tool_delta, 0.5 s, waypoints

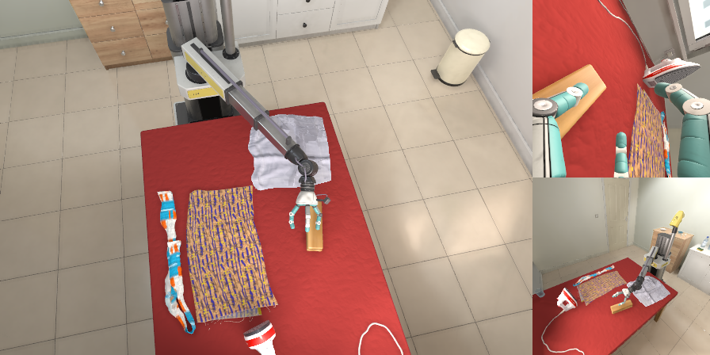R 182 1493 517, -4 42 -91, -88 -45 -17, 104, tips 0 -60 147, 52 30 146, -52 30 147. Camera 1603, 1 89 45, 100 -1 0

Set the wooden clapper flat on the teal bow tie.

R508455468500500500501t500499500i499499500m500500500
